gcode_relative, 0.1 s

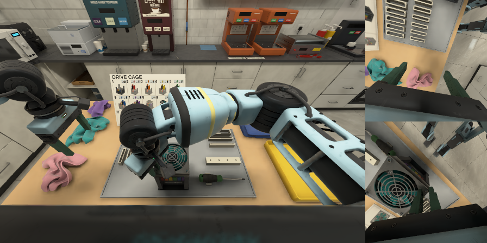R 287 90 188, 0 0 -100, -84 54 0, 15. L 366 347 244, 0 1 -100, -100 1 0, 93. Base. Head 0 46. Camera 115 0 588, 69 0 -72, 0 -100 0

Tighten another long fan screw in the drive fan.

T1 G91 G1 X0.0 Y0.0 Z0.0 A0.0 B0.0 C11.0 S15.4
